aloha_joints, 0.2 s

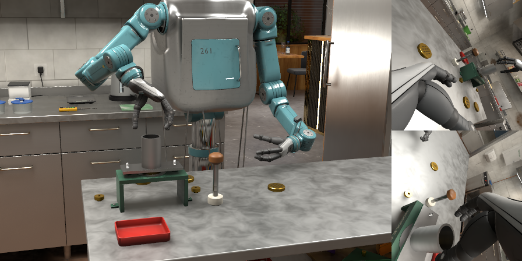R joints 15 49 -2 101 71 -73 -59, 465 -370 237, 30 -15 -94, 46 89 0, 79, tips 15 0 125, 21 94 126, 4 94 126. L joints 3 8 -4 63 101 -77 -6, 326 70 97, -37 -92 13, -87 39 31, 96, tips 15 12 123, 21 -106 124, 4 -106 125. Torso joints 514. Base. Camera 1802 -787 556, -90 37 -23, 38 92 1
[0.047, 0.147, -0.067, 1.098, 1.754, -1.337, -0.111, 1.00, 0.015, 0.012, 0.123, 0.021, -0.106, 0.124, 0.004, -0.106, 0.125, 0.268, 0.851, -0.039, 1.764, 1.238, -1.271, -1.022, 0.82, 0.015, 0.000, 0.125, 0.021, 0.094, 0.126, 0.004, 0.094, 0.126, 0.514, 0.000, 0.000, 0.000]

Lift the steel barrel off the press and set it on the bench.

[0.048, 0.147, -0.067, 1.098, 1.754, -1.337, -0.111, 1.00, 0.015, 0.012, 0.123, 0.021, -0.106, 0.124, 0.004, -0.106, 0.125, 0.274, 0.818, -0.068, 1.679, 1.224, -1.226, -1.093, 0.75, 0.015, 0.004, 0.125, 0.021, 0.091, 0.126, 0.004, 0.090, 0.126, 0.514, 0.000, 0.000, 0.000]
